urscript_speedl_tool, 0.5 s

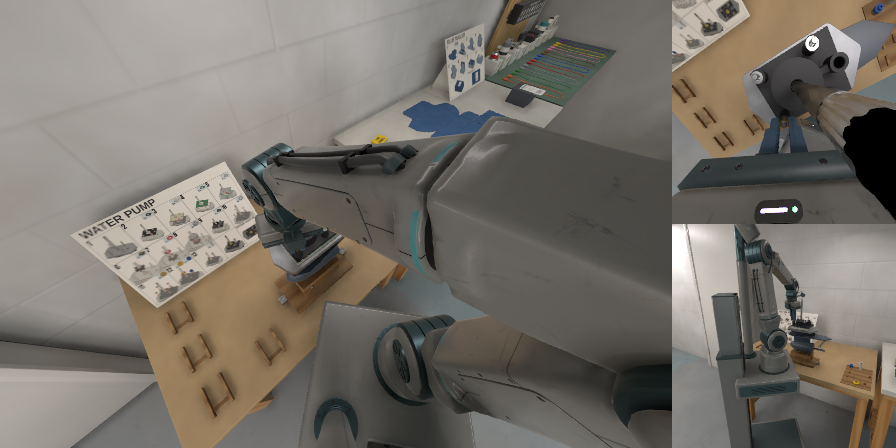R -86 429 243, -4 99 10, 95 0 31, 13. Base. Head 9 55. Camera 740, 0 82 58, 100 0 0

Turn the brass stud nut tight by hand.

speedl(in_tool([0.001, -0.004, 0.001, -0.23, 0.01, 2.09]), a=5)
rq_move(233)
set_base([0.000, 0.000, 0.000])
set_head([0.00, 0.00])
